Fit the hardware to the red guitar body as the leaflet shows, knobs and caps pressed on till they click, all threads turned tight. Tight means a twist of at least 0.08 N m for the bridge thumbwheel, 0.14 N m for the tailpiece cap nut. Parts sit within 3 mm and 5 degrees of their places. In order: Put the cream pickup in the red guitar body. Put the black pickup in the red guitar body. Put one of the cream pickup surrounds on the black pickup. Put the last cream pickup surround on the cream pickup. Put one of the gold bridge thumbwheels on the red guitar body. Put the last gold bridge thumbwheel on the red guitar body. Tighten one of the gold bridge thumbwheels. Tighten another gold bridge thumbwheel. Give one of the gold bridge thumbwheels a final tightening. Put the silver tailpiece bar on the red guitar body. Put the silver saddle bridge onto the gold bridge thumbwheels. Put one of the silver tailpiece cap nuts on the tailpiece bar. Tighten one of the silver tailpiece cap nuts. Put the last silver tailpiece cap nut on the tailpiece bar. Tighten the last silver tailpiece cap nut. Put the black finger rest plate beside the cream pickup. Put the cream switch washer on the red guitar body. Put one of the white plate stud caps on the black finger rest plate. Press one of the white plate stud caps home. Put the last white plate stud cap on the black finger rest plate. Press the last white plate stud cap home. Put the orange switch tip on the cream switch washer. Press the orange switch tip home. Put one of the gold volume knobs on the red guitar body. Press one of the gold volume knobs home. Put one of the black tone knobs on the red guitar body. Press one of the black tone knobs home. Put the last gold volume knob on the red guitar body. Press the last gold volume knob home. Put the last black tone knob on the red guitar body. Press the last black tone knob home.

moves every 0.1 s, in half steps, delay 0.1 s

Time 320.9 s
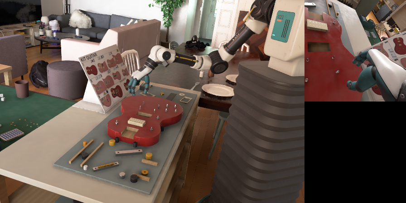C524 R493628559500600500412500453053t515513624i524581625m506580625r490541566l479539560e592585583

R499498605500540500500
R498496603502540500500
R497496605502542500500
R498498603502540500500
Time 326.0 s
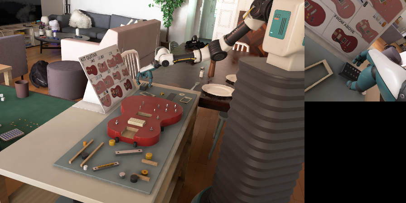C524 R498645637500600500403500526053t515513624i524581625m506580625r490541566l479539560e599577616

hold
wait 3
R502494500
hold
hold
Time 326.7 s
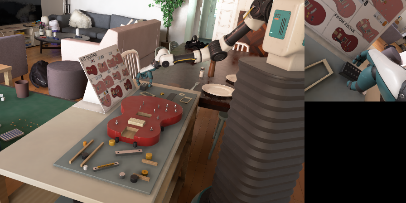C524 R498645637500600500403500526053t515513624i524581625m506580625r490541566l479539560e599577615

hold
Rt500505500i500495500m500495500
hold
Rt500505500i500495500m500495500
Rt500504500i500495500m500495500
Rt500504500i500495500m500495500
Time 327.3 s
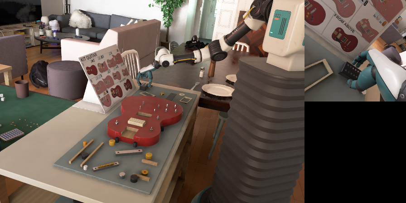C524 R498645637500600500403500526043t515517624i524576625m506575625r490541566l479539560e599577616

Rt500504500i500495500m500495500
Rt500504500i500495500m501500500
Rt500501500i500499500m500499500
Rt501507499i499497499m500496499r500500499l500500499
Rt501514497i499494498m500493498r500500497l501500497
R502494498t501518496i499491498m500492497
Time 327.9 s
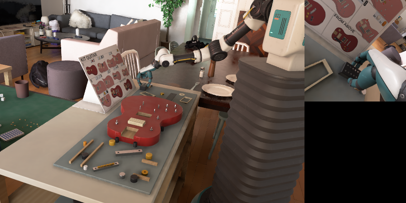C524 R498645637500600500403500526035t515521625i524571626m506571625r490541566l479539559e599577616

R502484498t501517496r500500497l501501497
R500466498t501517496i499491499m499491498r500500497
R501442496500498500500i499491498r500500497l500500498
R502420488500494500500r500500497l500500498
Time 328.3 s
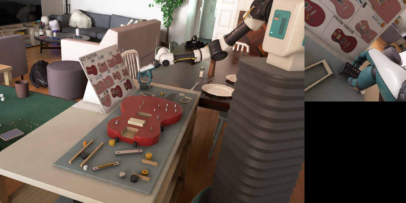C524 R498643637500600500403500526033t515522624i524570625m506571625r490540562l479540556e599577617

R503408463500486500500
R505412437500476500500t502518496r500501497l500501498
R506438412500468500500
R506466398500462498500
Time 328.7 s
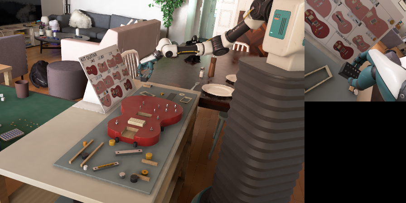C524 R498627631499600500402499517033t515522624i523570625m506570626r490541559l479540553e603571626

R505488388500458498500m500492497r500501498l500501499
R505494388500456500500
R507496388498458500500
R507496390498458500500t501518496r499501499l500501499
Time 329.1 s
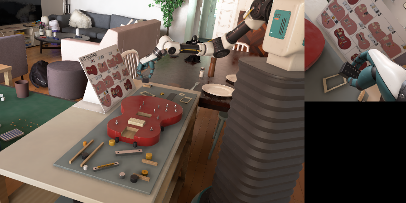C524 R499623610500600501400500490033t515522624i523570625m506570625r490542557l478541552e603575621

R505496390500458500500
R505496390500458500500
R507496390500458500500
R507496390500458500500
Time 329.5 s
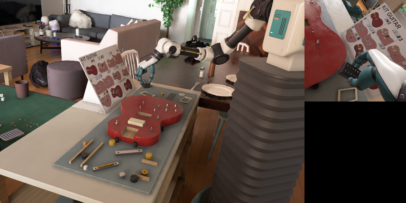C524 R499623589500600501407500462033t515522624i523570625m506570625r490543556l478542551e600582610

R507496390498458500500
R505496390498460500500
R507496392500460498500
R507496390500458500500
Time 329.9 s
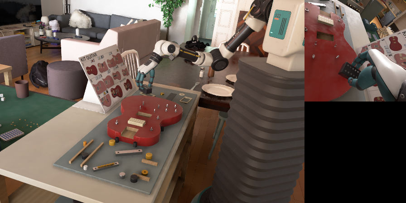C524 R500623567500600500422500438033t515522624i523570625m506570625r490543556l478542551e596587595

R507494390500458500500
R507496390500458500500
R507496392500458500500
R507502394500458500500
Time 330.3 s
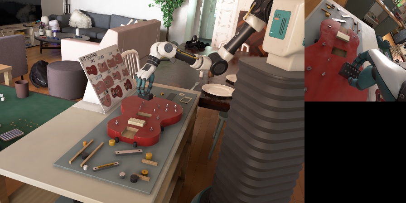C524 R501624546500600500443500418033t515522624i523570625m506570625r490543556l478542551e590588577

R507516402500462500500
R506530416500470500500
R505536447500480500500
R505532475
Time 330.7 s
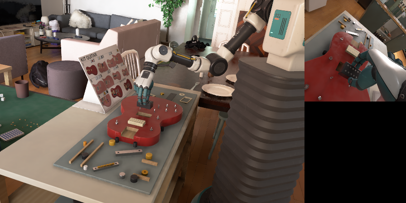C524 R501627526500600501466501406033t515522624i523570625m506570625r490543556l478542551e585584562

R503518494
R504506499498500500500
hold
hold
